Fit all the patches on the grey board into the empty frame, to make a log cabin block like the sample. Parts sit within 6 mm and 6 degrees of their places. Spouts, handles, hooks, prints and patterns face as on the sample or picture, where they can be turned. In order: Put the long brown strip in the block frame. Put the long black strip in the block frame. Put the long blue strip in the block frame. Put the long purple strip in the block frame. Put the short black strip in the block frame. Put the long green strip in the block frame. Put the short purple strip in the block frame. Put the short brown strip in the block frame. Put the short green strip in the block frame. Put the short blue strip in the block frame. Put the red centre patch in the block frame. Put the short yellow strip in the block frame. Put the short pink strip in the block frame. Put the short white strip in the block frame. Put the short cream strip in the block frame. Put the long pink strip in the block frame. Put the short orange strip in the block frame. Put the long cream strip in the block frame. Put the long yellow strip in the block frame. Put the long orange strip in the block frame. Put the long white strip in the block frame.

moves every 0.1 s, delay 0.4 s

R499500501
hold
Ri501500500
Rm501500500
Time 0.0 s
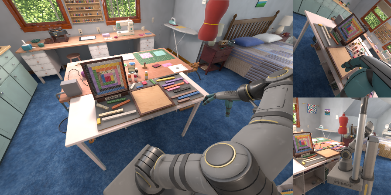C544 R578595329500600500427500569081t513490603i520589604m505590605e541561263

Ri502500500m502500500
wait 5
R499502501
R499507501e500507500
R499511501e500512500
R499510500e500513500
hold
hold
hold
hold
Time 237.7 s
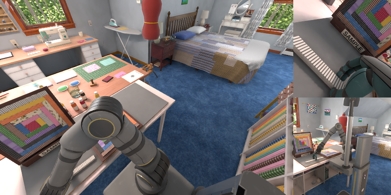C544 R409662281500600500432500573023t513521604i520557606m505558605e476559292

R501489501t501511497i499495498m500496498
R500478502t501510497
R502471509i499494498m500495498
R504473518499500500500t501510498
R506481533499499500500
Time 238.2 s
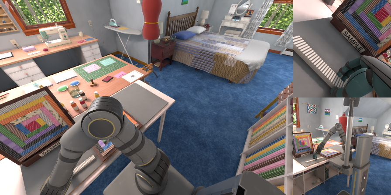C544 R409662281500600500432500573019t513524604i520555605m505555605e476558291

R508489545499499499500
R511494557499498499500
R512495563498499498500
R513496566
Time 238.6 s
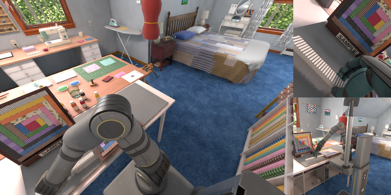C544 R409653285500600500432500573018t513524604i520554605m506554605e486553289

R513496566499499499500
R513498567499498499500
R513499567
R513500567499499499500e505507530
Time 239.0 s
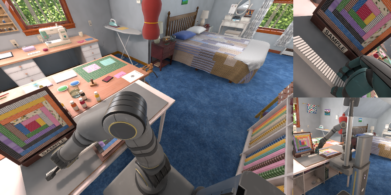C544 R413650305502600498431503572018t513524604i520554605m506554605e492552289

R513501566499499499500
R513502566499498499500
R513503565499498499500
R512504562500498499500
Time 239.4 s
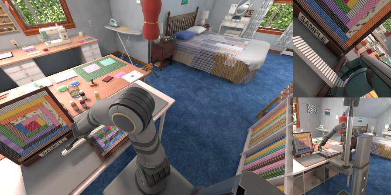C544 R418650329503600496429505571018t513524604i520554605m506554605e494553296

R511504556500499498500
R508504543500499499500
R506503530499499499500
R503502516
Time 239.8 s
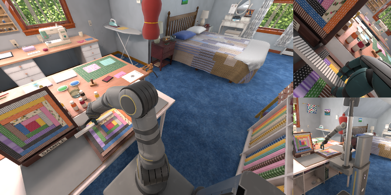C544 R422651353505600494428507569018t513524604i520554605m506554605e498558311

R502501507
R500500502501500500500
hold
hold
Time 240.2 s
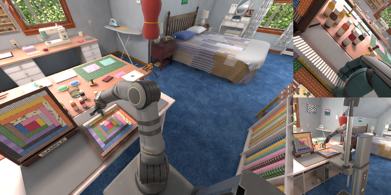C544 R425652368506600493427509568018t513524604i520554605m506554605e500564319

R496502504
R492505508
R489506511
R489506511
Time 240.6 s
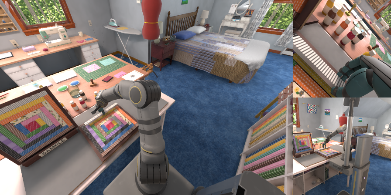C544 R425652369506600494427509568018t513524604i520554605m506554605e500564319

R492508507
R496510503
R500509500
R502507500
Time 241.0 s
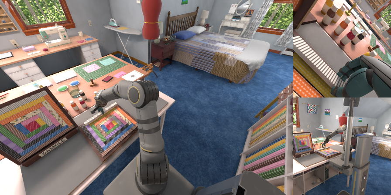C544 R422654372506600494427509568018t513524604i520554605m506554605e498567322

R503503498
R503502497
R501502496
R499502495
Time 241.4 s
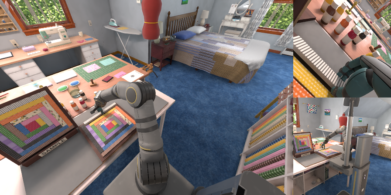C544 R421657373506600494427509568018t513524604i520554605m506554605e496568324

R498502496e500501501
R498503498499500499500
R498504501495500495500
R497505503491500491500
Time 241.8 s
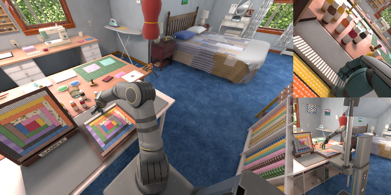C544 R421657372506600494427508568018t512524604i520554605m506555605e496568323

R498505503491500492500
R498504502495500495500
R499503501498500498500t502512496i500495499m499496499
hold
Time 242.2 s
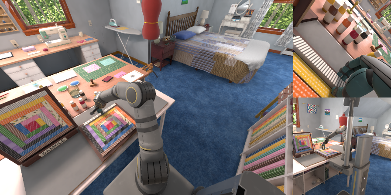C544 R421658372510599491428513568018t512524604i520554605m506555605e496571326

hold
hold
R500500501
hold
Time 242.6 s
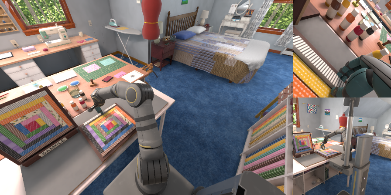C544 R420658372516597484429523567018t512523604i520554605m505554605e495573328

hold
R500500500
hold
Rt501508498i500496499m500497499
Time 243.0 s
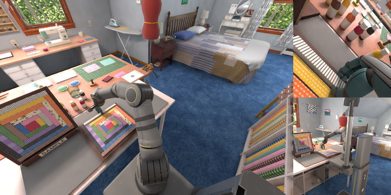C544 R421658372516597484429523567018t512523604i520554605m505554605e495573328

Rt500502500i500499500m500499500
Rt500499500i500501500m500501500
Rt500499500i500502500m500501500
Rt500498500i500503500m500502500
Rt500498500i500503500m500503500
Rt500498500i500504500
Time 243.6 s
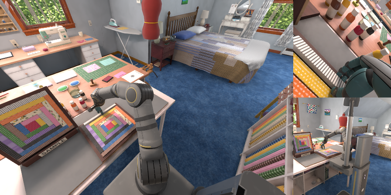C544 R421658372516597484429522567019t512523604i520554605m505555605e495573328

Rt500499500i500504500
R500498500
R500490500i500503501
R502482500m500501500
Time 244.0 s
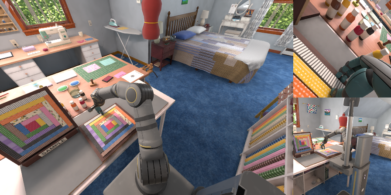C544 R421658372516597485429522567023t512520604i520556605m505557605e495573328

R508481499501500501500i500501500
R517486498502500502500m500501500
R529491496503500503500t501499500
R540493495503500503500
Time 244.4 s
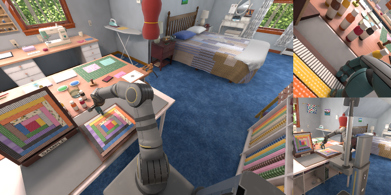C544 R421656372516597485429522567027t512520604i520560605m505558605e496572327

R548492494503500504500
R553489493503500504500
R556483493504500504500
R557478493504500504500e542483462
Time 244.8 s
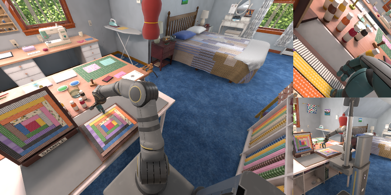C544 R428651371513598487428518567028t513519604i520560605m505559605e503565322

R557475493504500504500e545489461
R556475493503500504500e548496462
R553477493503500504500e547502464
R547478494503500504500e545507467
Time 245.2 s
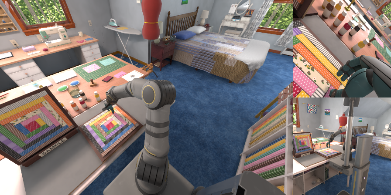C544 R447647369508599492428511568028t513519604i520560605m505559605e516557309

R536482496503500503500e537509474
R525487498502500502500
R513493500501500501500
hold
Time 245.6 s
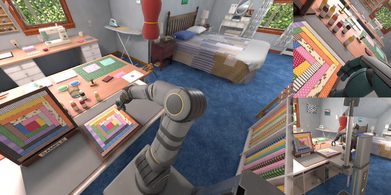C544 R466638366503600497427504569028t513519604i520560605m505559605e533557296

hold
hold
hold
hold
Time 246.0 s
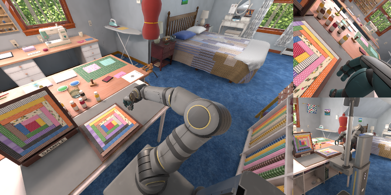C544 R475634365500600500427500569028t513519604i520560605m505559605e540560291

R499500500
R499501500
hold
hold
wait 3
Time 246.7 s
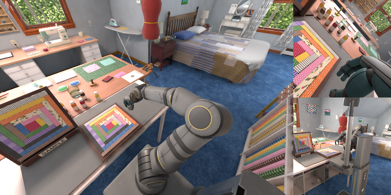C544 R475634365500600500427500569028t513519604i520560605m505559605e540559291

hold
hold
hold
hold
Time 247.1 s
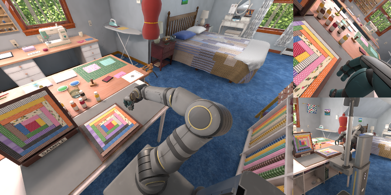C544 R475634365500600500427500569028t513519604i520560605m505559605e540559291

hold
hold
hold
hold
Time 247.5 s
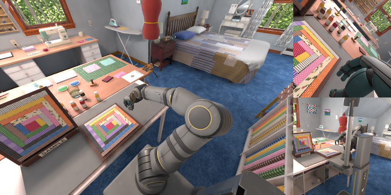C544 R475634365500600500427500569028t513519604i520560605m505559605e540559291

done
